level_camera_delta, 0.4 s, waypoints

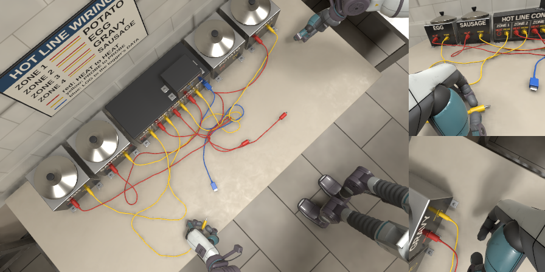R 330 1156 578, -75 45 -49, 29 88 38, 14, tips 24 34 133, 26 83 135, 9 54 93. L -22 1262 -125, 11 91 40, 92 5 -39, 3, tips 25 -41 131, 27 -76 135, 9 -55 93. Base. Camera 1260, -2 98 17, 100 2 0

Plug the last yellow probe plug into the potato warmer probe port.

R498501500500500500499t500500500i500500500m500500500 L499505500500500500497t501492497i502512494m500501496 B500500500
